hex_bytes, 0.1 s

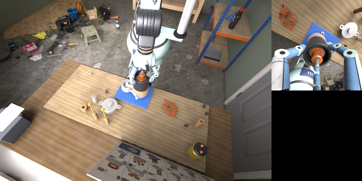R 47 464 401, 0 100 -1, -94 0 35, 71, tips 0 -42 146, 37 22 146, -39 22 146. Base. Camera 1438, 3 82 57, 100 -4 0

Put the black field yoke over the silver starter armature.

8047FF8038008008009B8800800800800800800800800800800800800
